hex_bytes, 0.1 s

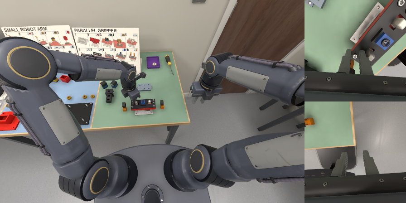R 221 498 313, 0 100 0, 100 0 7, 32. L -111 595 380, 0 100 0, 59 0 -81, 16. Base. Head -4 58. Camera 671, 0 85 53, 100 0 0

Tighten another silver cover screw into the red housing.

800800800800800800B647FB7EE8008017FD547DBD800800800800800
